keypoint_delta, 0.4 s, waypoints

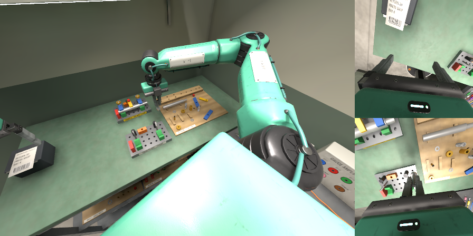R -101 406 462, 0 100 1, 91 0 42, 9. L -510 345 161, 0 100 0, 77 0 64, 110. Base. Head -40 48. Camera 1438, 0 75 66, 100 0 0

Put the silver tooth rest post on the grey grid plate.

R447521423508501500490501495 L500500500499500500499500500 B500500500
